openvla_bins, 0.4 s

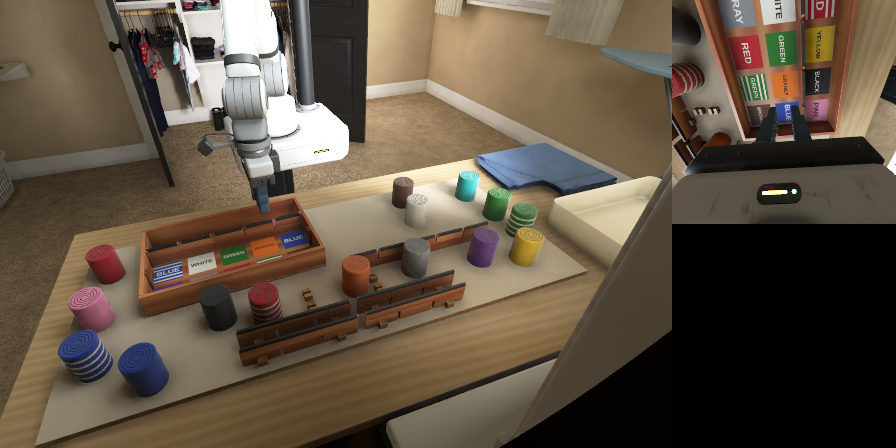R -157 -43 774, 1 80 59, -37 -55 75, 20. Base. Camera 559, -2 -80 -59

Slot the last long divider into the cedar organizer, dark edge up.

204 127 120 128 131 129 46 128 128 128
